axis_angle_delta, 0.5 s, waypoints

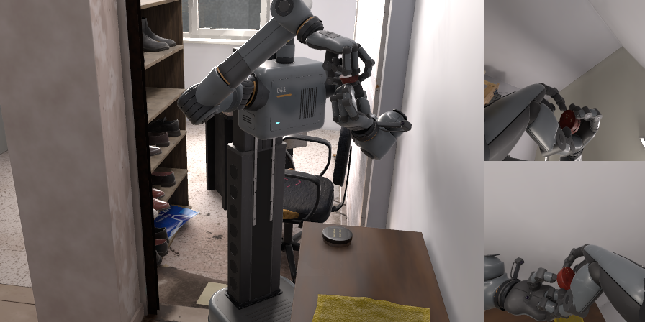R 621 -228 1376, 26 17 -95, 91 30 30, 20, tips 16 22 109, 26 71 111, 6 45 63, -14 42 56. L 614 -231 1380, -21 -22 95, -41 91 12, 19, tips 17 -22 109, 26 -69 110, 6 -45 64, -14 -43 57. Camera 1451 -1014 1631, -80 48 -37, 51 86 1

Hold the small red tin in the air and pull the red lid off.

right position: -0.1 0.0 0.0; rotation: -0.29 0.10 0.95 0.2; gripper: 2.9; thumb: 0.1 -0.7 -0.1; index: 0.1 0.7 -0.1; middle: 0.0 -0.1 0.6; ring: 0.0 -0.1 0.5
left position: 0.0 0.0 0.0; rotation: 0.13 0.26 -0.96 0.2; gripper: 0.3; thumb: 0.6 -2.4 -1.2; index: -0.1 2.2 -1.3; middle: 0.0 0.0 0.0; ring: 0.0 0.0 0.0
